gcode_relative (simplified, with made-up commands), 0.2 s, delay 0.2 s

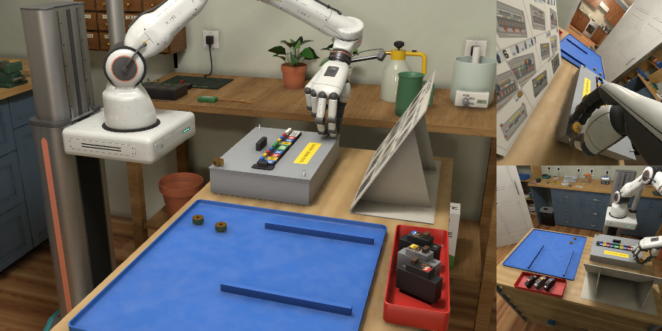R 631 165 94, -1 0 -100, -19 -98 1, 29, tips 21 40 177, 33 90 178, 8 90 177, -14 58 83, -31 59 74. Base. Camera 950 -1406 599, -32 87 -36, 94 34 -2

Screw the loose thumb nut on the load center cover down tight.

G91 G1 X0.3 Y-0.4 Z-0.7 A0.0 B0.3 C21.2 S30.4
M100 (index) 0.0 1.0 0.0
M100 (middle) 1.0 0.0 0.1
M100 (ring) 0.1 -0.2 1.2
M100 (little) 0.4 -0.7 3.1
